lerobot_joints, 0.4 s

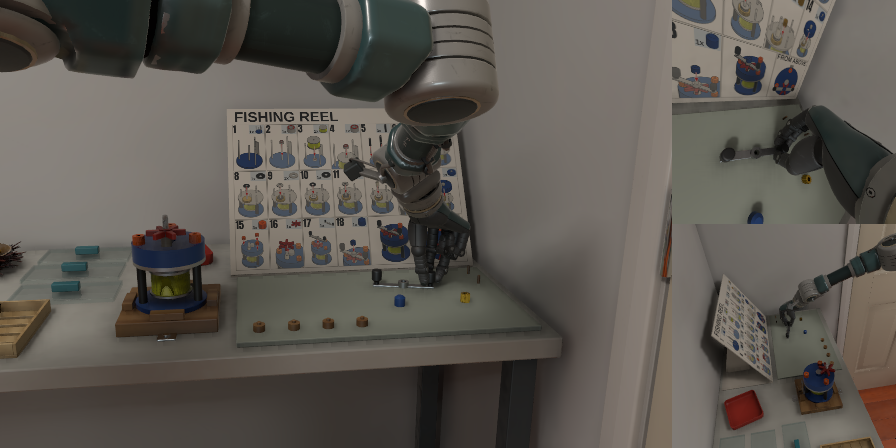R joints 67 72 -92 66 -123 41 -118, 550 -601 30, 0 0 -100, 70 -71 0, 7, tips 15 34 124, 23 54 125, 6 59 126, -10 43 56, -22 42 51. Torso joints 769. Base. Camera -369 -321 361, 96 -14 -26, -14 -99 1
{"j1.pos": 66.9, "j2.pos": 71.5, "j3.pos": -91.9, "j4.pos": 65.9, "j5.pos": -123.0, "j6.pos": 40.6, "j7.pos": -118.0, "grip.pos": 8, "thumb_x.pos": 14.9, "thumb_y.pos": 34.4, "thumb_z.pos": 124.3, "index_x.pos": 23.4, "index_y.pos": 54.4, "index_z.pos": 124.8, "middle_x.pos": 5.6, "middle_y.pos": 58.9, "middle_z.pos": 125.6, "ring_x.pos": -10.4, "ring_y.pos": 43.4, "ring_z.pos": 55.6, "little_x.pos": -22.0, "little_y.pos": 42.0, "little_z.pos": 51.2, "t1.pos": 769.2, "forward.pos": 0.0, "left.pos": 0.0, "turn_left.pos": 0.0}

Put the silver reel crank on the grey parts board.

{"j1.pos": 67.0, "j2.pos": 71.7, "j3.pos": -91.8, "j4.pos": 66.3, "j5.pos": -122.9, "j6.pos": 40.9, "j7.pos": -118.1, "grip.pos": 15, "thumb_x.pos": 14.9, "thumb_y.pos": 31.2, "thumb_z.pos": 123.4, "index_x.pos": 23.2, "index_y.pos": 58.1, "index_z.pos": 124.6, "middle_x.pos": 5.6, "middle_y.pos": 63.4, "middle_z.pos": 124.7, "ring_x.pos": -10.6, "ring_y.pos": 43.7, "ring_z.pos": 55.3, "little_x.pos": -21.4, "little_y.pos": 41.6, "little_z.pos": 51.6, "t1.pos": 769.2, "forward.pos": 0.0, "left.pos": -0.2, "turn_left.pos": 0.0}
